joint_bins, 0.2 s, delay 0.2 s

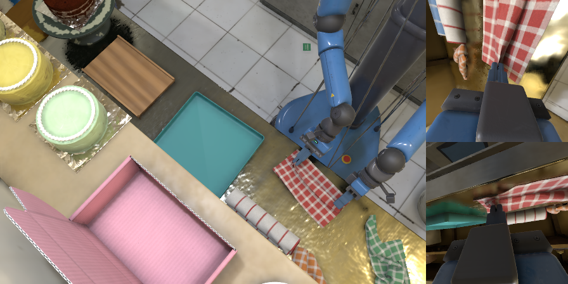R joints -48 -5 90 -41 -62 -113, 450 4 852, 70 -8 -71, 11 99 0, 2. L joints 0 -18 101 8 -39 -102, 474 198 853, 70 -8 -71, -70 9 -71, 2. Torso joints 776. Base. Camera 863 78 2078, -20 -26 -94, -69 73 -5

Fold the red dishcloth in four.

122 125 127 119 128 138 4 128 124 127 131 139 124 4 128 128 128 128
